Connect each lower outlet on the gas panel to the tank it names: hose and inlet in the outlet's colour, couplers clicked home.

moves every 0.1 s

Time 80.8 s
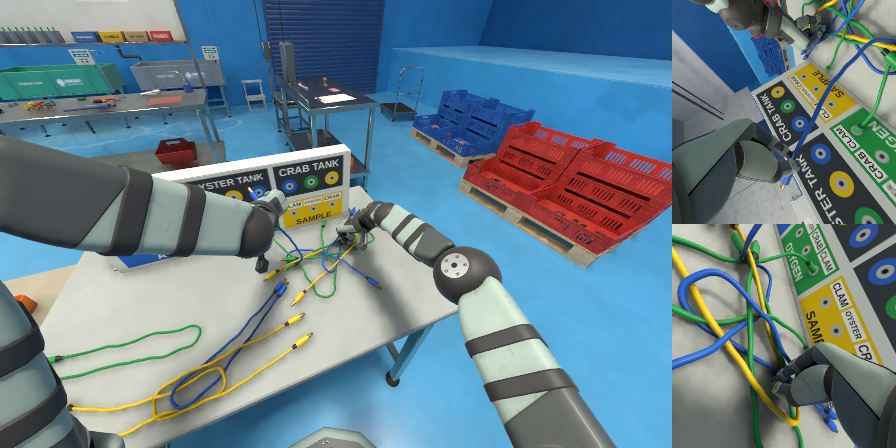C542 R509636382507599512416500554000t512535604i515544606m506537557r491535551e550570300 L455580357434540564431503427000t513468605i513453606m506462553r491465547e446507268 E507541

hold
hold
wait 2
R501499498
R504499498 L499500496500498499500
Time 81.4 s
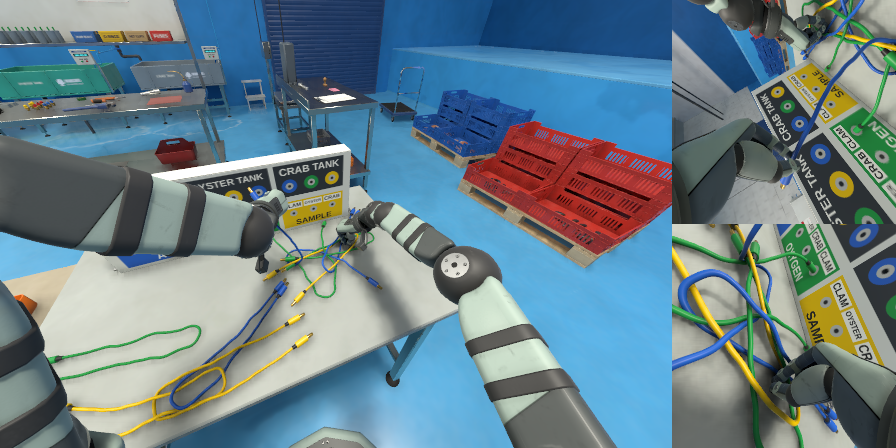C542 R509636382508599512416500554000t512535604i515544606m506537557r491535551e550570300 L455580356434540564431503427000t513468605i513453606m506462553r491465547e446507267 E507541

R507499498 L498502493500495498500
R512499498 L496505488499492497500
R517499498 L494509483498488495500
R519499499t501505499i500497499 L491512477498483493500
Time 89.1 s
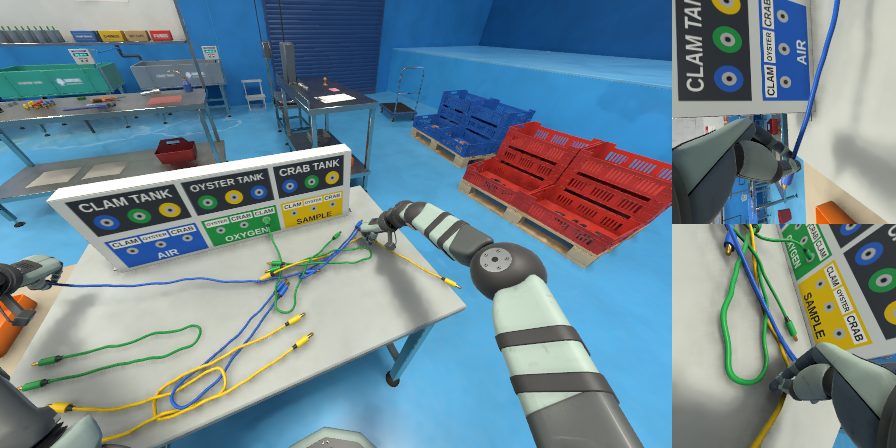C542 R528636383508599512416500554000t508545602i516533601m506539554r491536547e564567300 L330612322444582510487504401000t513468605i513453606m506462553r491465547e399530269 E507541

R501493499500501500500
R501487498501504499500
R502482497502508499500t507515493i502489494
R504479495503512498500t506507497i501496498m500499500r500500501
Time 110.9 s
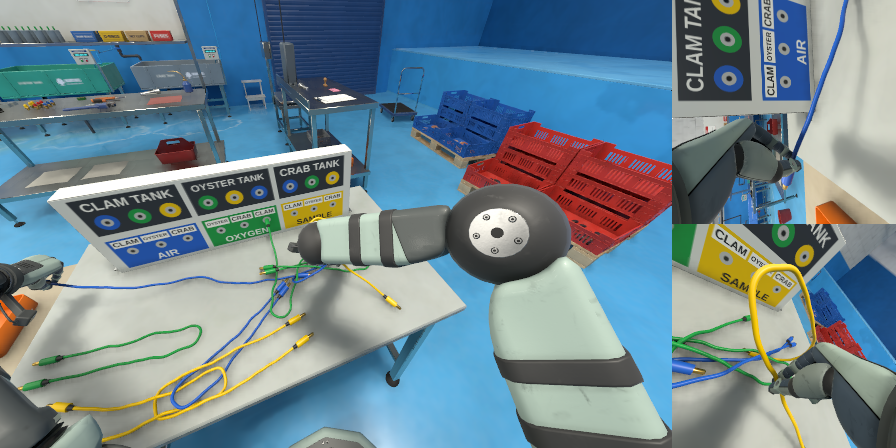C542 R502617346496600506539496592000t512535606i514545606m506538553r492536547e538534286 L330613322444582510487504401000t514468605i513453606m506462553r491465547e400530270 E507541

R501527497498496495500
R501525496e495519510
R501523496500499499500e500522512
R502519497e500518509
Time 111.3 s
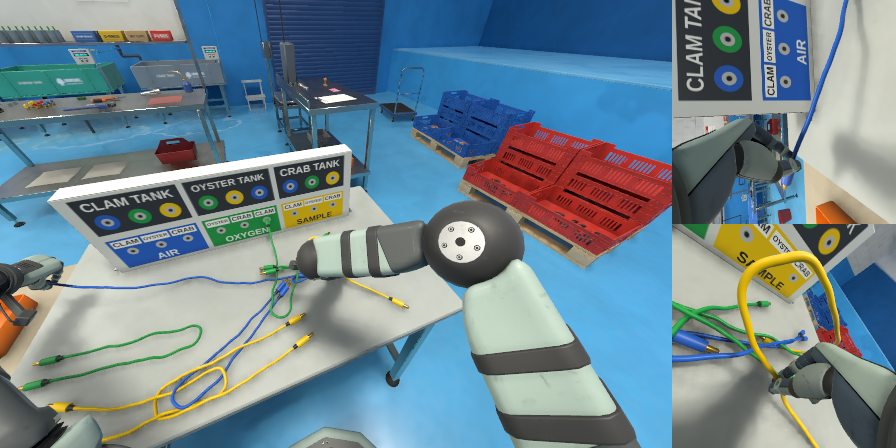C542 R502629345501600504535496593000t512535606i514545606m506538553r492536547e536542290 L330613322444582510487504401000t514468605i513453606m506462553r491465547e400530270 E507541

R502516497e498513506
R501511497
R501507498500500500500
hold
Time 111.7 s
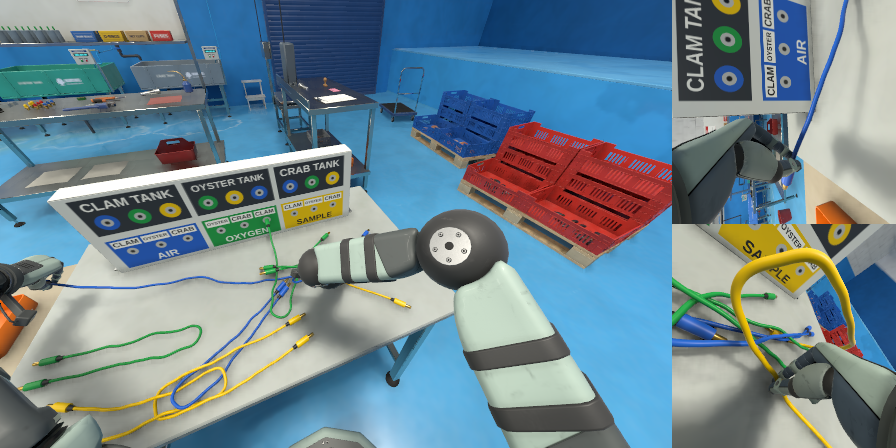C542 R503634344501600504535496594000t512535606i514545606m506538553r492536547e536546292 L330613322444582510487504401000t514468605i513453606m506462553r491465547e400530270 E507541

hold
hold
Rt503524490i504477489m500500501r500500501
Rt501509496i501491496m500499504r500499504
Rt501491499i499508499m500500505r500500506
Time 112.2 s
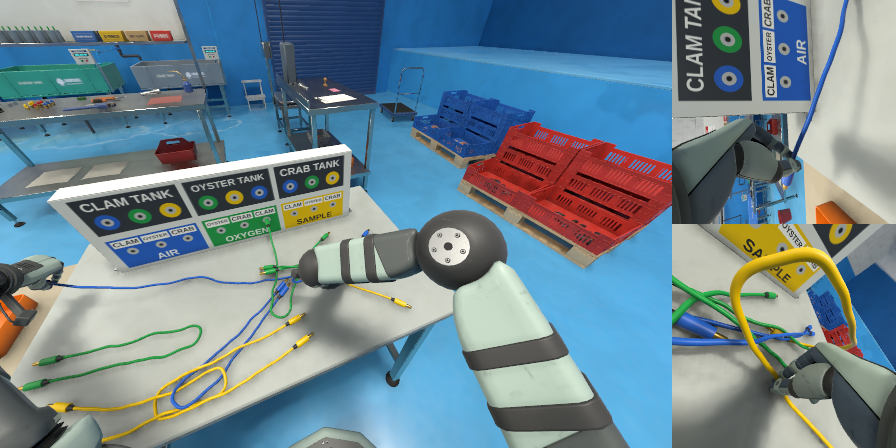C542 R503634344501600503535496594000t512535606i514545606m506538554r492536548e535546292 L330613322444582510487504401000t514468605i513453606m506462553r491465547e400530270 E507541

Rt501485499i499514499m500499507r500498507
Rt501483499i499516500m500498505
Rt500489499i499510500m500499503r500499503
Rt500496500i500503500m499500502
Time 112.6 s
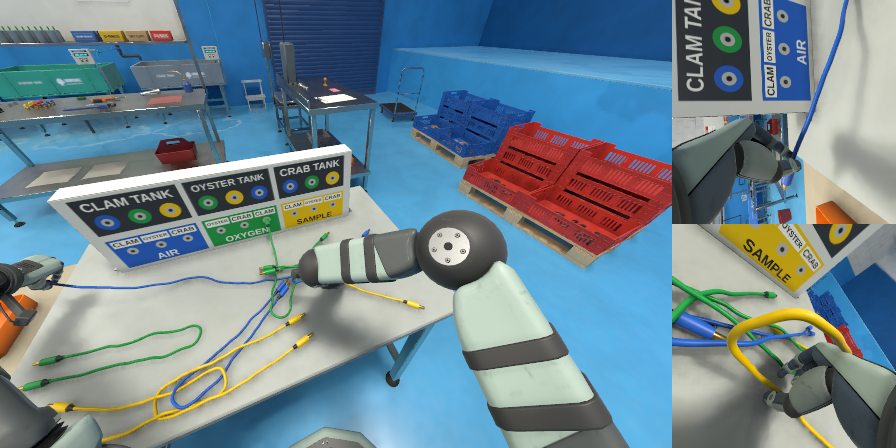C542 R503634344501600503535496594015t513520604i513559605m506536561r492534555e535546292 L330613322444582510487504401000t514468605i513453606m506462553r491465547e400530270 E507541

hold
Ri500499500
hold
hold
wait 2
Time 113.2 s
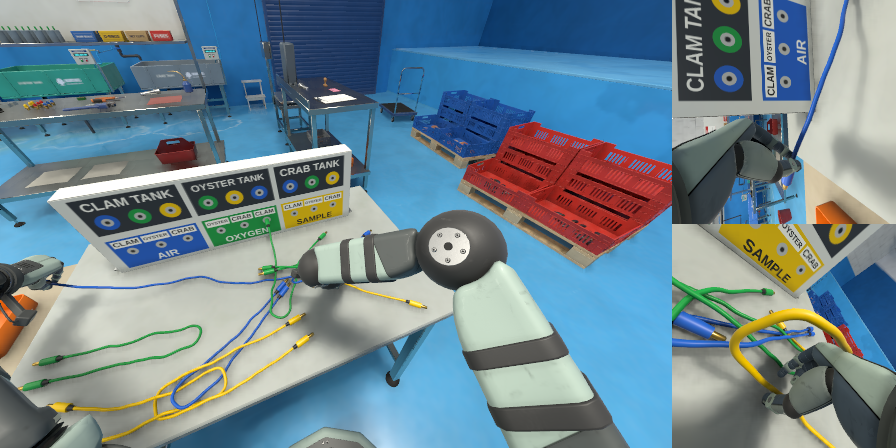C542 R503634344501600503535496594016t513520605i513559605m505536562r492534556e535546292 L330613322444582510487504401000t514468605i513453606m506462553r491465547e400530270 E507541

hold
R501498499
R502495498
R503490498
R504484497
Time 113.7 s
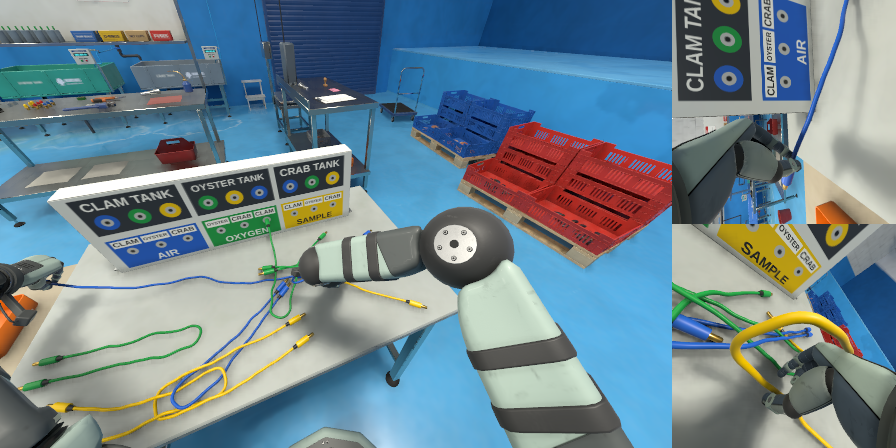C542 R503632344501600503535496594016t513520605i513559605m505536562r492534556e536544291 L330613322444582510487504401000t514468605i513453606m506462553r491465547e400530270 E507541

R505479497
R507475497500499499500
R510471497500497499500t500503500i500498500
R515468497500493498500
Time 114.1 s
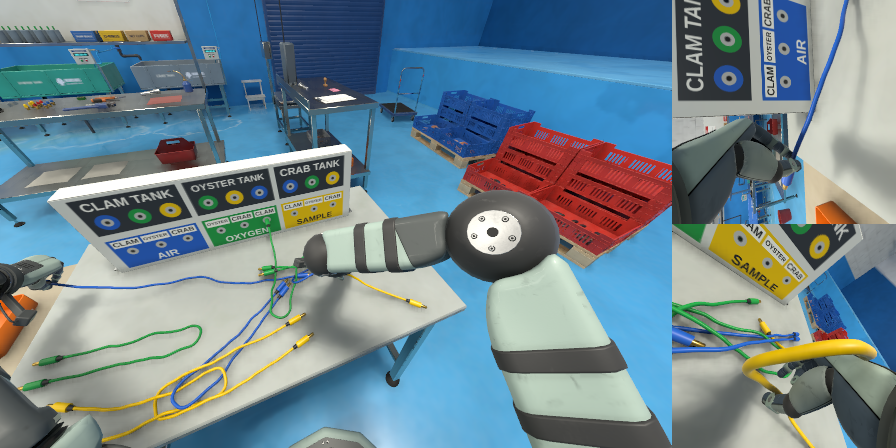C542 R506621343502600504532496595014t513521605i513558605m505536562r492534556e541537289 L330613322444582510487504401000t514468605i513453606m506462553r491465547e400530270 E507541

R519466497499490496500t501510498i501491498m500500499r500500498
R524464498499486495500t500502500i500498500m500500501r500499500
R527463498499484495500t500504499i500498500m500500501r500499500
R529463498499483494500t500510497i501491498m500500499r500500499
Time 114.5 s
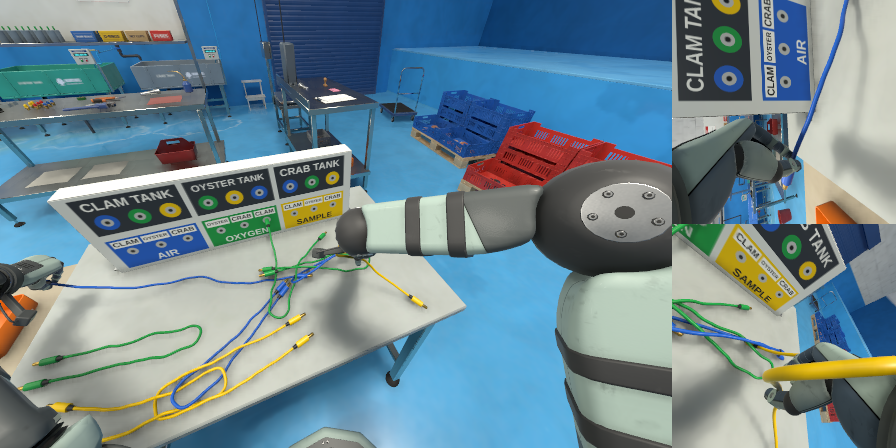C542 R516606342509600503511496599007t513526604i513554605m505536562r492533555e553526282 L330613322444582510487504401000t514468605i513453606m506462553r491465547e400530270 E507541

R530463498500483494500t499499500i499501500m500501500r500501500e537483481
R531465499500482494500t499495501i499503501
R534469502500480495500m500500501r500500501
R538474505500479496500t500496501
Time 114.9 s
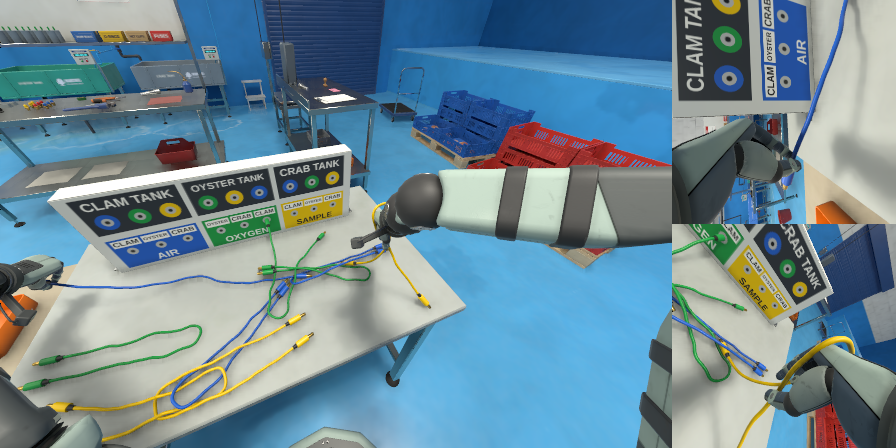C542 R530592343516599507483496599009t512524604i513555605m505537562r492534555e570520274 L330613322444582510487504401000t514468605i513453606m506462553r491465547e400530270 E507541

R543479508500477497500
R546483511501476498500
R545487512501477498500
R541489510501479498500
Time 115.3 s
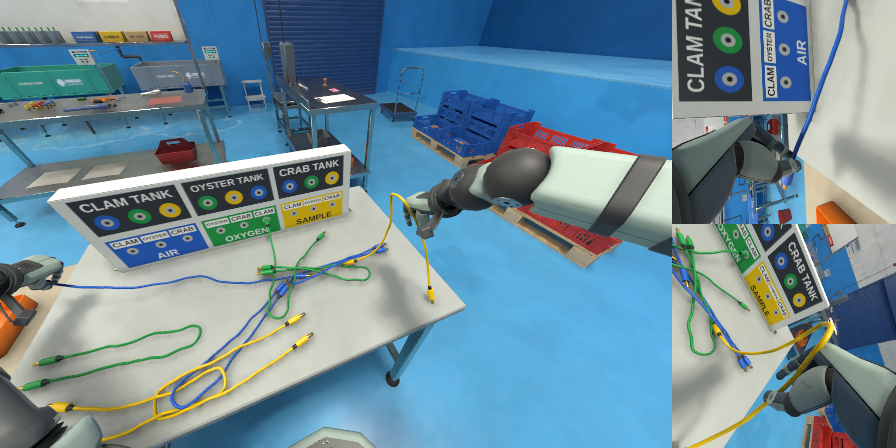C542 R548586349516598513452496588011t513523605i513555605m505536562r492534555e589523266 L330612323444582510487504401000t514468605i513453606m506462553r491465547e399530270 E507541

R532491508501483499500
R521493505501488499500
R512496502500494499500
R505498500500498500500
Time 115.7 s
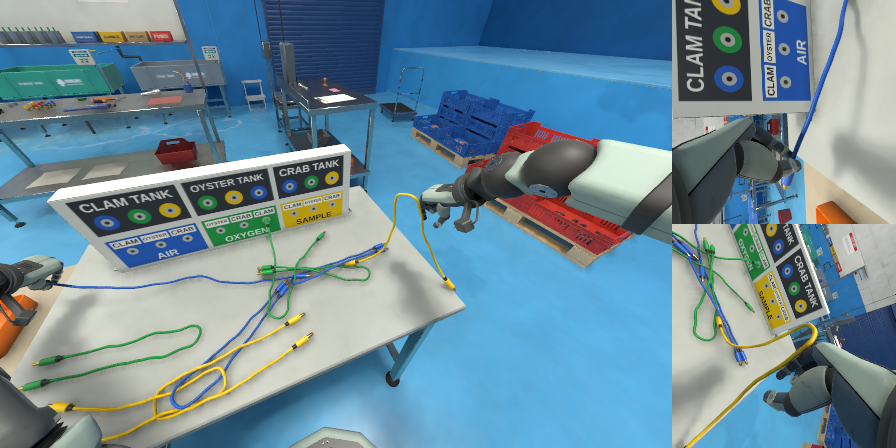C542 R556583351515598515440496580011t513523605i513555605m505536562r492534555e596526264 L329613322444582510487504401000t514468605i513453606m506462553r491465547e399530270 E507541

hold
hold
hold
hold
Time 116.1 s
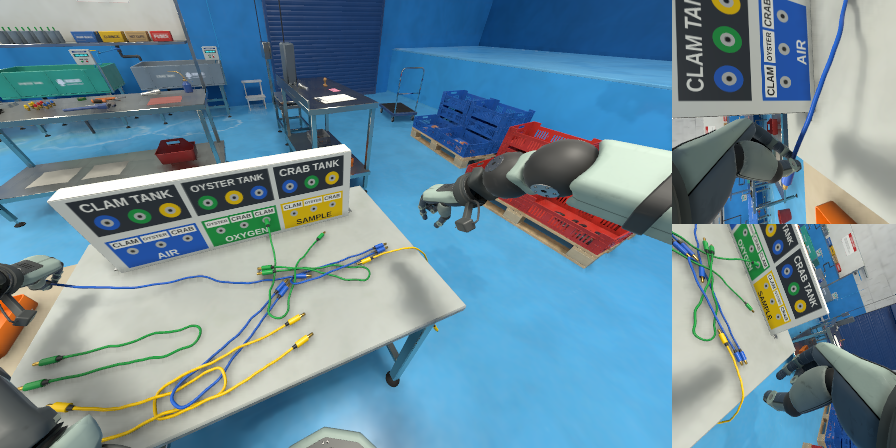C542 R556583351514598516440496580011t513523605i513555605m505536562r492534555e596526264 L330613322444582510487504401000t514468605i513453606m506462553r491465547e399530270 E507541

hold
hold
hold
hold
